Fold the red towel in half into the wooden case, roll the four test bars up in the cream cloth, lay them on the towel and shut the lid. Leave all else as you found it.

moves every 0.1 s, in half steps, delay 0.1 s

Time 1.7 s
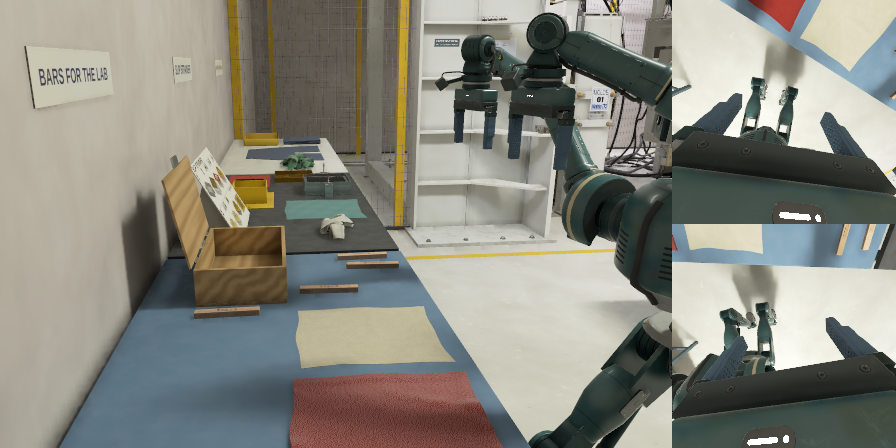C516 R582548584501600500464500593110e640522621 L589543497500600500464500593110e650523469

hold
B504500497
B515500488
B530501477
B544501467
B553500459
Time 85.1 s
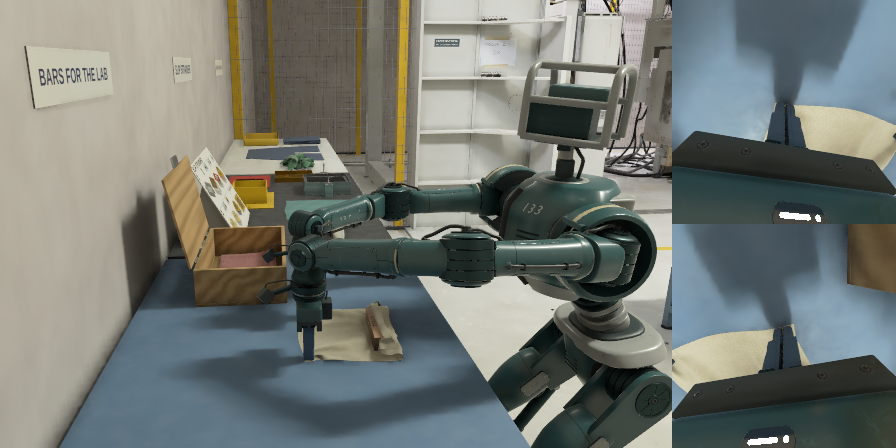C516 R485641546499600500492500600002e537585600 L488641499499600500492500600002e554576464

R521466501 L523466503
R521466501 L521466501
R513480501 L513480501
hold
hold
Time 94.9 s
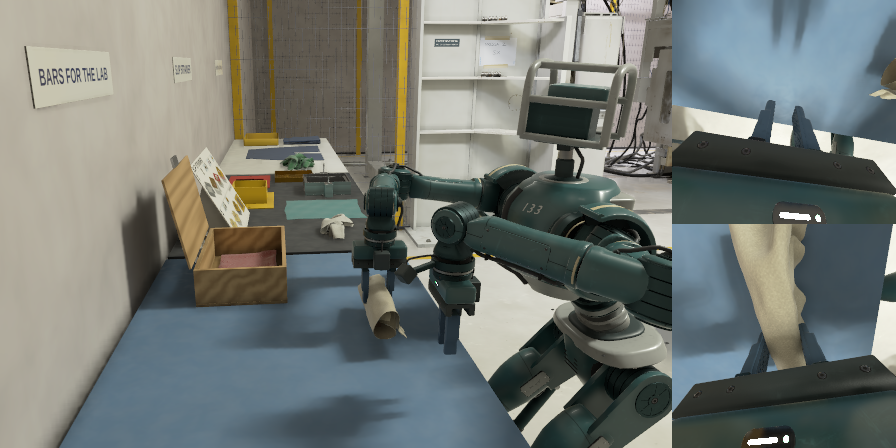C516 R523621529498600500600502508039e538572603 L548616464500600500490500600025e608571419

R469430542499500506500
R466440545499500506500
R459456553499500506500
R455468560501500506500
R450482567499500506500
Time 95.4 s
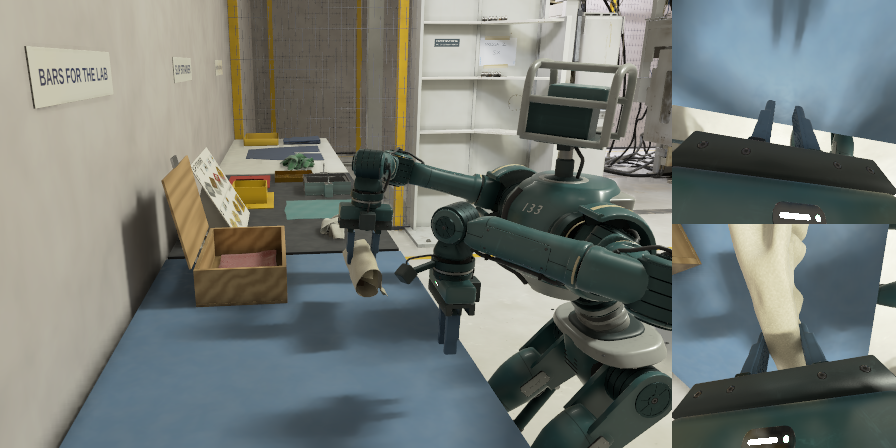C516 R514605540492600499599508509039e539564612 L548616464500600500490500600025e608571419

R445490571499500506500
R443496573499498506500
R443496573499498506500
R446496575499500506500
R445496573501500506500
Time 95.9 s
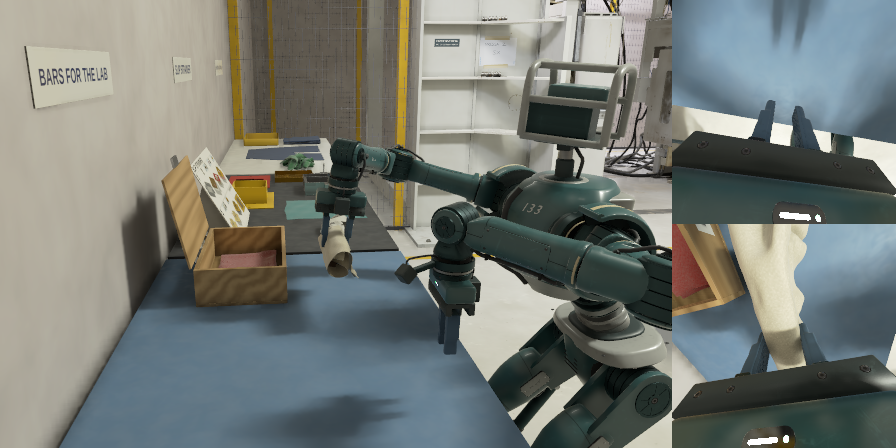C516 R499602559487599498599513510039e541565625 L548616464500600500490500600025e608571419

R445496573501500506500
R445496573499500506500
R446496575500500508500
R445494573500500508500
R445494573499500506500
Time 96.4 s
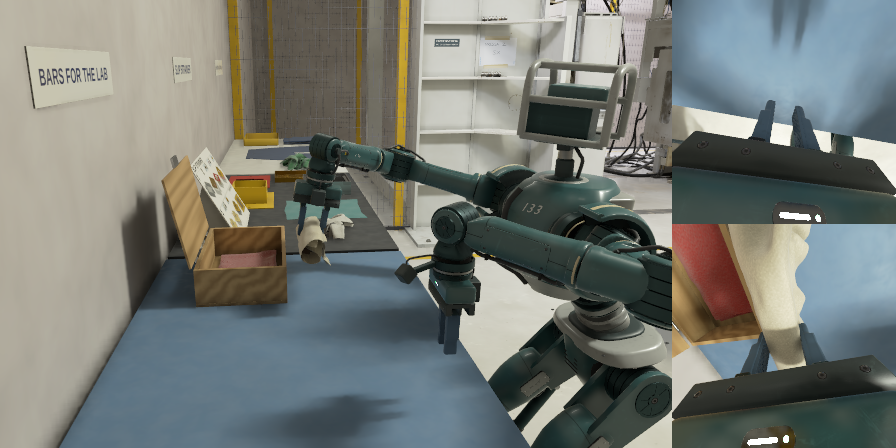C516 R485602577482598498598518510039e543567634 L548616464500600500490500600025e608571419

R443496573499500506500
R443496573500500508500
R445494573500500508500
R446494575499498506500
R450496567499498506500
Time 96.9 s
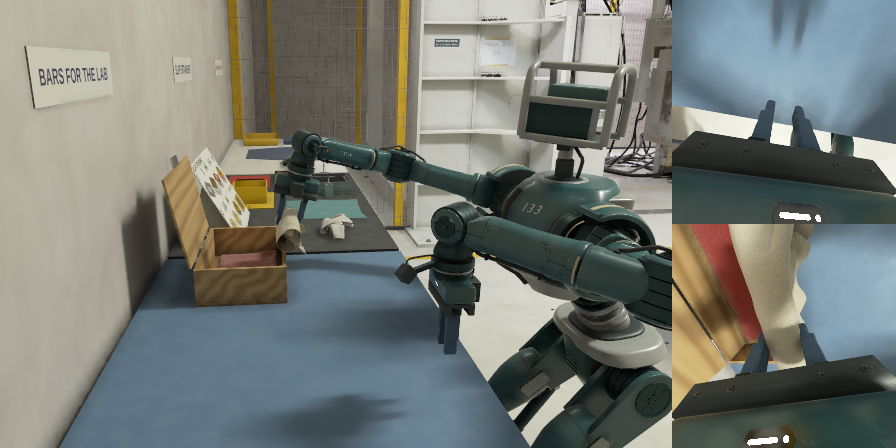C516 R468601599475597497596525510039e544568637 L548616464500600500490500600025e608571419

R469496540
hold
hold
hold
hold
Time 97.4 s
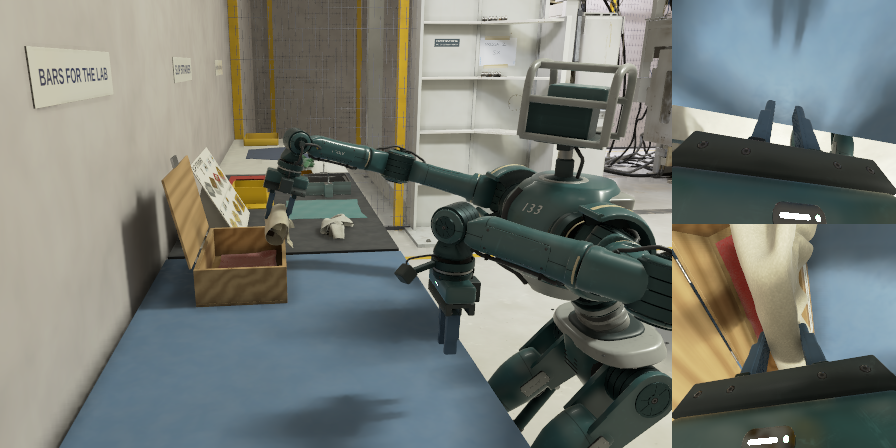C516 R461601609473596497596528511039e544568636 L548616464500600500490500600025e608571419

hold
hold
hold
B502500500
B504499500
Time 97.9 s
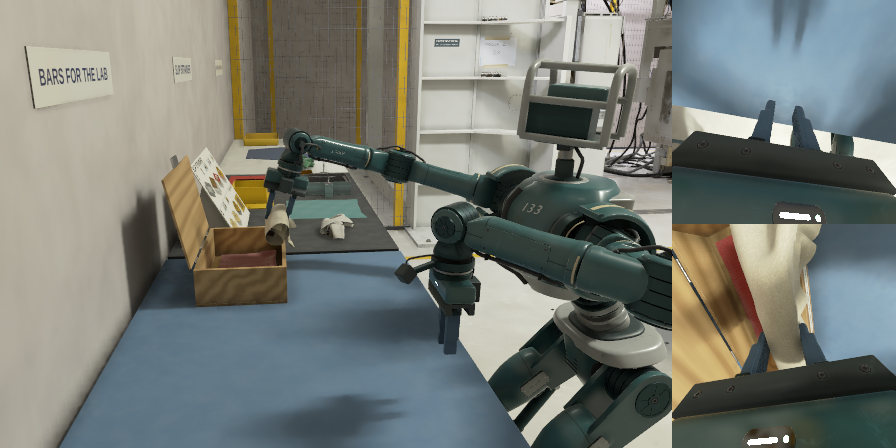C516 R461601608473596497596528511039e544568636 L548616464500600500490500600025e608571419

B505499500
B506500500
B507500500
B508500500
B509499500
